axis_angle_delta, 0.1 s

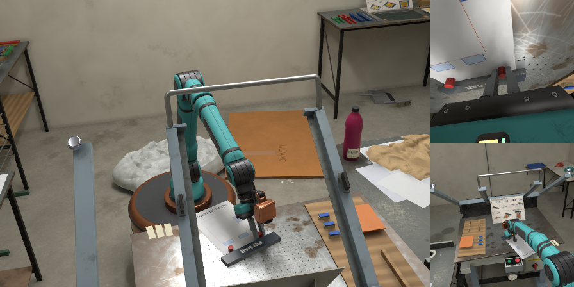R 866 -282 20, 44 -7 -89, 16 99 0, 17. Base. Camera 1735 -1172 1090, -67 55 -49, 66 75 -6

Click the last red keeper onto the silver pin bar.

position: 0.0 -0.1 0.2; gripper: 3.2
base: 0.0 0.0 0.0
